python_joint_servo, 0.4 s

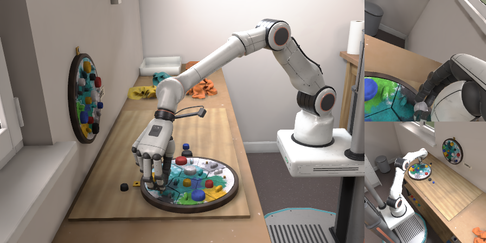R joints -27 34 81 27 46 -76, 648 423 72, 1 3 -100, 40 92 4, 15, tips 21 46 176, 34 80 177, 9 83 177, -15 61 80, -31 59 73. Torso joints 406. Base. Camera 521 1427 679, 5 -93 -37, -100 -4 -4
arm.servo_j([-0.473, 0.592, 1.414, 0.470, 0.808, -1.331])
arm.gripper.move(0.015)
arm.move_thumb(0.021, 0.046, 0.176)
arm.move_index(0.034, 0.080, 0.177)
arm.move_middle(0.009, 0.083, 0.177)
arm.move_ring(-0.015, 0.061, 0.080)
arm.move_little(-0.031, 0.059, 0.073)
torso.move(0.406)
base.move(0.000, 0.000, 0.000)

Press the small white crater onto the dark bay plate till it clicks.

arm.servo_j([-0.473, 0.601, 1.425, 0.491, 0.789, -1.346])
arm.gripper.move(0.000)
arm.move_thumb(0.023, 0.062, 0.171)
arm.move_index(0.032, 0.072, 0.175)
arm.move_middle(0.009, 0.075, 0.174)
arm.move_ring(-0.015, 0.061, 0.079)
arm.move_little(-0.030, 0.058, 0.073)
